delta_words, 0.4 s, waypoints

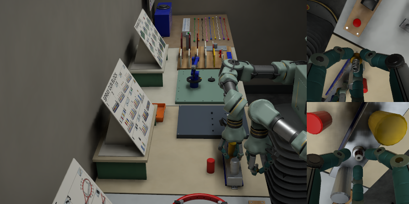R 278 973 1380, 0 100 1, 99 0 -10, 27, tips 0 -22 147, 18 11 146, -18 10 146. L 321 895 1180, 0 100 0, -58 0 -82, 15, tips 0 12 146, 14 -8 146, -15 -8 146. Base. Camera 1037, -2 46 89, 100 5 0

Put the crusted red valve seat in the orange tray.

R right 1 down 11 tipaway 0 open 1t500501500i500500500m500500500 L down 1 tipaway 0 close 15t500491496i490506494m510506494 B500500500
